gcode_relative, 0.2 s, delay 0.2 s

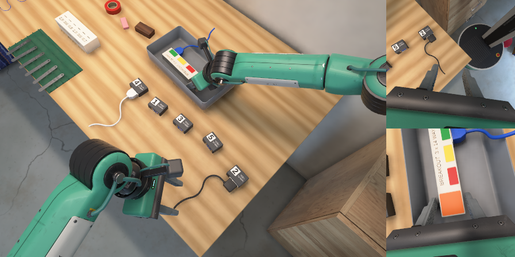R 813 -359 25, 50 2 -86, 1 -100 -2, 58. L 526 -39 218, -37 -34 -87, -67 74 -1, 50. Camera 427 7 799, 30 -28 -91, -65 -76 2

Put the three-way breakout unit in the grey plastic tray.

T1 G91 G1 X-2.9 Y0.5 Z41.1
T2 G91 G1 X-0.3 Y0.2 Z0.2
